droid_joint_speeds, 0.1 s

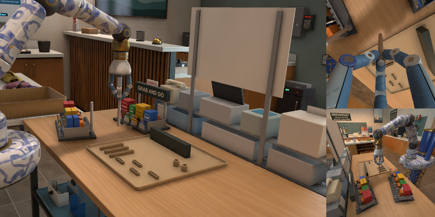R joints -19 35 -9 78 5 68 71, 577 121 185, -1 -1 -100, 49 -87 0, 5, tips 0 -11 146, 10 6 146, -8 5 146. Torso joints 536. Base. Camera -60 -1055 491, 57 78 -25, 81 -58 5

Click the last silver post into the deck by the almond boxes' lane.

[-0.36, 0.15, 0.19, -0.27, -0.08, 0.10, 0.00, 0.88, 0.000, 0.000, 0.000, 0.000, 0.000, 0.000, 0.000, 0.000, 0.000, 0.000, 0.000, 0.000, 0.00]
